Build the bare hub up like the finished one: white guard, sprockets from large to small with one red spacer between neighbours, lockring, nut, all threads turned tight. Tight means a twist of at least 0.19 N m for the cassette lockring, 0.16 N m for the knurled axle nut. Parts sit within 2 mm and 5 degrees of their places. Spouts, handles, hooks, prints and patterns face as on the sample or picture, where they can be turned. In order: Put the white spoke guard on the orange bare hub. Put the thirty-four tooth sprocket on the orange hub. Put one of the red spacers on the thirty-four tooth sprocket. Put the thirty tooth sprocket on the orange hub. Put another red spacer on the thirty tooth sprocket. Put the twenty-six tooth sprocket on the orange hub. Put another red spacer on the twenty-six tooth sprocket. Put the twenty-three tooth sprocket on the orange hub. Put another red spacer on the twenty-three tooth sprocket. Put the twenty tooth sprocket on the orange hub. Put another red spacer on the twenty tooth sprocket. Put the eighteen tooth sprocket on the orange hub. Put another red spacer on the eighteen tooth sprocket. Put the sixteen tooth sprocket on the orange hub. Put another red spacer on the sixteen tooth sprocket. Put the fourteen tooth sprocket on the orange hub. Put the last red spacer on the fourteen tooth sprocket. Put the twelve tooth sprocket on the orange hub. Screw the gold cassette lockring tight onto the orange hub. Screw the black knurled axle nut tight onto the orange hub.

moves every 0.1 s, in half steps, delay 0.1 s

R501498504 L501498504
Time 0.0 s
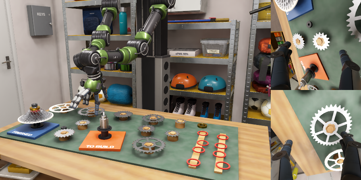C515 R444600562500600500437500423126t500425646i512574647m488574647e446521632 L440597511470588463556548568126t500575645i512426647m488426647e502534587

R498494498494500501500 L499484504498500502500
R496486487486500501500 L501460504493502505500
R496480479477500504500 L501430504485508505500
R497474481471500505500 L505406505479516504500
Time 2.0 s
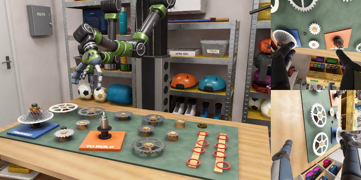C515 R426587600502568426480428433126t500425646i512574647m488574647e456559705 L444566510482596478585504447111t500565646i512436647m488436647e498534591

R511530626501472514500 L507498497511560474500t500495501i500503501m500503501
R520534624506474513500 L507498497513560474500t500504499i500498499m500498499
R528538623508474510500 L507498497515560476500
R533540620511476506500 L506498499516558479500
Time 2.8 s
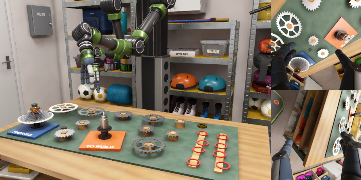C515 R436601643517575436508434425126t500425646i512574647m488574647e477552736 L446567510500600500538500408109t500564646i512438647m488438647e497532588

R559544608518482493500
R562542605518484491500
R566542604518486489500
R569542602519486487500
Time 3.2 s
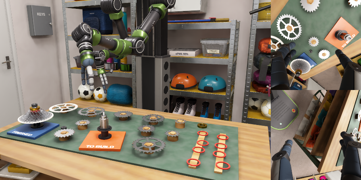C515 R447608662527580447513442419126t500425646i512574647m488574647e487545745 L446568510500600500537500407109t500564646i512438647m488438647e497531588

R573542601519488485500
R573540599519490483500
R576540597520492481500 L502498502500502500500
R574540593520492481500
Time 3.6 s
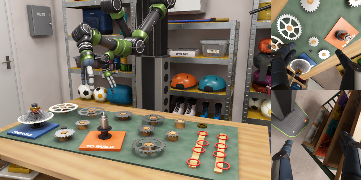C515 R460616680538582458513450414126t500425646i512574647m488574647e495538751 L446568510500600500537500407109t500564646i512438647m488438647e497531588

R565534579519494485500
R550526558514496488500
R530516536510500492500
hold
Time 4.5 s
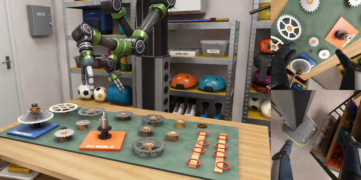C515 R470621692547582467511458410126t500425646i512574647m488574647e498535754 L446568510500600500537500407109t500564646i512438647m488438647e497531588

L501496504
hold
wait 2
B500501499
B498507490
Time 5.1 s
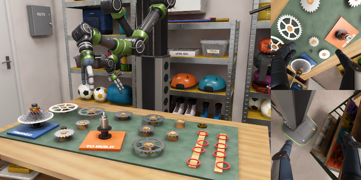C515 R470621692546582467511458410126t500425646i512574647m488574647e499535754 L446567510500600500537500407109t500564646i512438647m488438647e497531588

B495517475
B493529458
R510498500 L513498498 B491539445
B490546436
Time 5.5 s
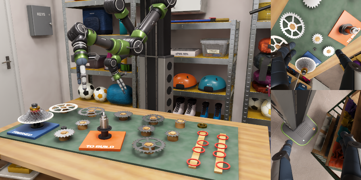C515 R480621692543582462500458409126t500425646i512574647m488574647e516535750 L436567514500600500526500403109t500564646i512438647m488438647e496532585

B490549431
B490549430
B490545435
B492538444
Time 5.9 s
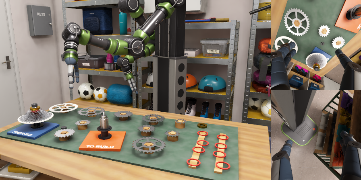C515 R501621687534582455482458411126t500425646i512574647m488574647e547535737 L422567522500600500506500400109t500564646i512438647m488438647e494531580

B494529457
B496518473
B497508488
B496506489
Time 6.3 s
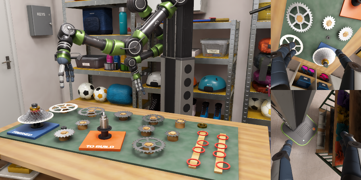C515 R509621684530583452474458413126t500425646i512574647m488574647e560535730 L416568526500600500497500400109t500564646i512438647m488438647e492531578

B490513476
B483523459
B477531446
B474537437
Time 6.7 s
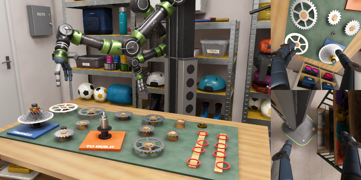C515 R520622684525582449465458416126t500425646i512574647m488574647e576534724 L410567538501600500486500401109t500564646i512438647m488438647e493532580

B472541431
B472541430
B474538434
B477533442
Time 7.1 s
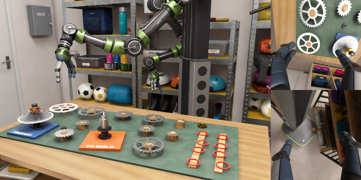C515 R544621677513582445449458425126t500425646i512574647m488574647e605535706 L407567556500600500467500406109t500564646i512438647m488438647e495531582

B482526454
B488518469
B494508485
hold
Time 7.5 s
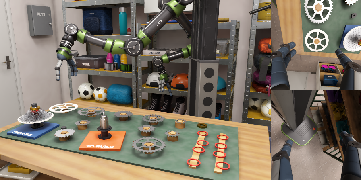C515 R554621672508583444442458430126t500425646i512574647m488574647e618535695 L405567565500600500457500410109t500564646i512438647m488438647e496531582

hold
hold
hold
hold
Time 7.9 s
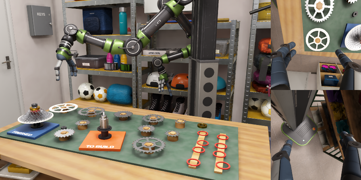C515 R553621674508582444442458430126t500425646i512574647m488574647e618535695 L404568567501600500457500410109t500564646i512438647m488438647e496531583

hold
hold
hold
hold
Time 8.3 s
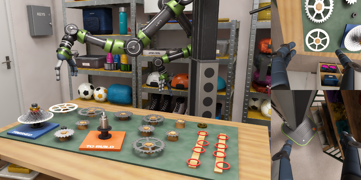C515 R554621673508582444442458430126t500425646i512574647m488574647e618535695 L405567566500600500457500410109t500564646i512438647m488438647e496532582

hold
R502508500e500508500 L502506500e500508500
R502522500e500524500 L504520499e500522500
R502540498e498540500 L504540499e500540500
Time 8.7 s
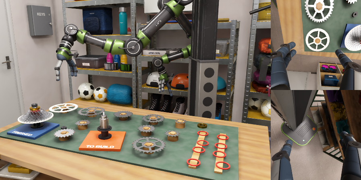C515 R553623673508582444442458430126t500425646i512574647m488574647e618536695 L405569566500600500457500410109t500564646i512438647m488438647e496533582

R502554500e498550500 L502554500e500550500
R502560500e498554500 L502560500e500552500
R502556500e498552500 L502554500e500552500
R502542500e502548500 L502540500e498548500
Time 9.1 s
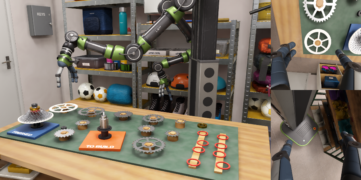C515 R553633673508582444442458430126t500425646i512574647m488574647e618545695 L405579566500600500457500410109t500564646i512438647m488438647e497542582

R502522500e502532500 L502520500e496532499
hold
hold
hold
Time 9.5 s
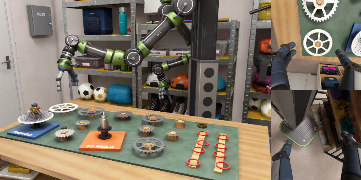C515 R553636673508582444442458430126t500425646i512574647m488574647e618549695 L405581566500600500457500410109t500564646i512438647m488438647e496546583

hold
L487504518500502500500
L474512532502506500500
L472544533
L482582523502504500500
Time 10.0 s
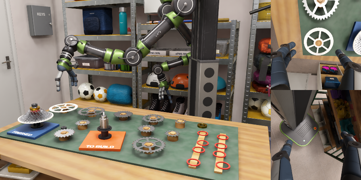C515 R553636673508582444442458430126t500425646i512574647m488574647e618549695 L402583569500600501456501410109t500564646i512438647m488438647e494543584

L492606513
L499610506
L502588500
L504562499
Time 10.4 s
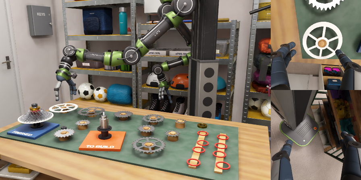C515 R553636673508582444442458430126t500425646i512574647m488574647e618549695 L400601572501600501455501411109t500564646i512438647m488438647e494543585

L502532500500500500500
L502514500
hold
hold
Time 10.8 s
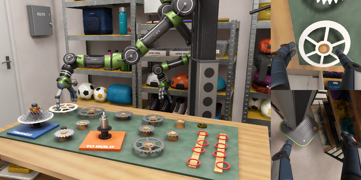C515 R553636673508582444442458430126t500425646i512574647m488574647e618549695 L400607572501600501455501411109t500564646i512438647m488438647e493543585

hold
L504506499
L504514499
L502518500
L502518500
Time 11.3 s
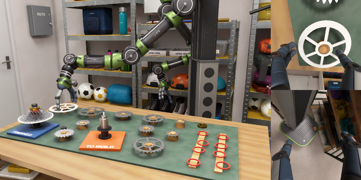C515 R553636673508582444442458430126t500425646i512574647m488574647e618549695 L400609572501600501454501411109t500564646i512438647m488438647e493543585

L502512500
L502508500
hold
hold
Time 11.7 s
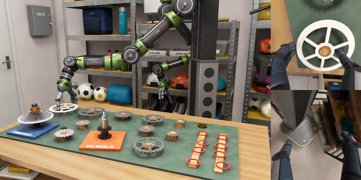C515 R553636673508582444442458430126t500425646i512574647m488574647e618549695 L400611572501600501455501411109t500564646i512438647m488438647e493542585

hold
Lt500496500i500504500m500504500
Lt500492500i500506500m500506500
Lt500496501i500503501m500503501
Lt500498500i500503500m500503500
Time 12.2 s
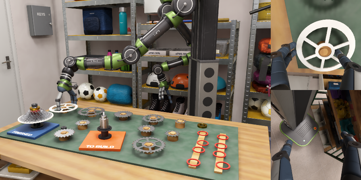C515 R553636673508582444442458430126t500425646i512574647m488574647e618549695 L400611572501600501455501411100t500558646i512442647m488442647e493542585

Li500505500m500505500
Lt500501500i500504500m500504500
Li500499500m500499500
Lt500495500i500501500m500501500
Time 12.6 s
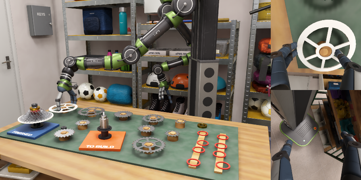C515 R553636673508582444442458430126t500425646i512574647m488574647e618549695 L400611572501600501455501411100t500560646i512443647m488443647e493542585

Lt500492501i500504501m500504501
Lt500494501
Lt500495501i500506501m500506501
hold
Li500505500
Lm500505500
L502496500
L506486503
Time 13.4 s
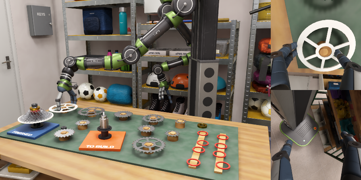C515 R553636673508582444442458430126t500425646i512574647m488574647e618549695 L400611572501600501455501411097t500558646i512444647m488444647e493542585

L509468504
L513436498500498502500
L517408487500496502500
L527396464500490500500
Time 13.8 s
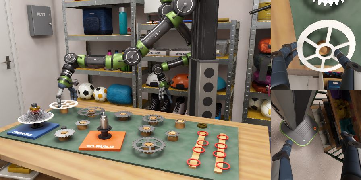C515 R553636673508582444442458430126t500425646i512574647m488574647e618549695 L401602571500600501455501410097t500558646i512444647m488444647e496545584

L541402442500484498500
L555418423500478498500
L563434410500474500500
L569452403500472500500
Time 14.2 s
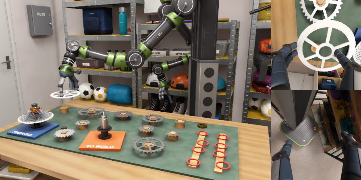C515 R553636673508582444442458430126t500425646i512574647m488574647e618549695 L410587560500600501466501406097t500558646i512444647m488444647e500549580

L571464399500470500500
L572474397500470498500
L574482396500468498500
L574488396500468498500
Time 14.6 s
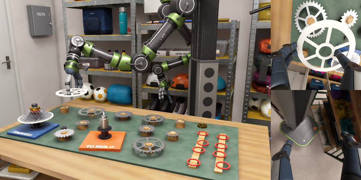C515 R553636673508582444442458430126t500425646i512574647m488574647e618549695 L422581541500600502484502401097t500558646i512444647m488444647e505553572

L574494394498468500500
L574496396498470500500
L574498396498470500500
L574498396500470500500
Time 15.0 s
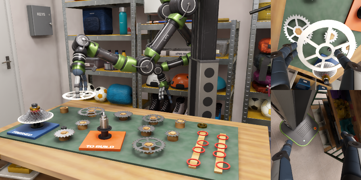C515 R553636673508582444442458430126t500425646i512574647m488574647e618549695 L435581523499600501503501400097t500558646i512444647m488444647e511556565

L574498394500468500500
L574498396500468500500
L574498396498468498500
L574498396498470498500
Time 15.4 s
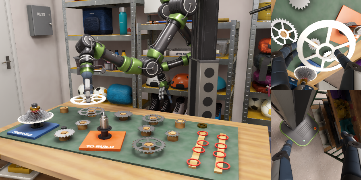C515 R553636673508582444442458430126t500425646i512574647m488574647e618549695 L448581504499600502522502403097t500558646i512444647m488444647e515557558

L574502398498470500500
L568518407500472500500
L559536421500476500500
L538546448
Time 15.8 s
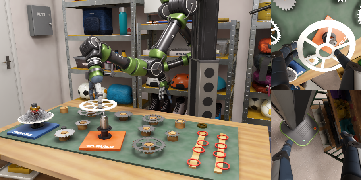C515 R553636673508582444442458430126t500425646i512574647m488574647e618549695 L460584487499600502539502408097t500558646i512444647m488444647e519556551

L520544477498492500500
L505528497
hold
hold
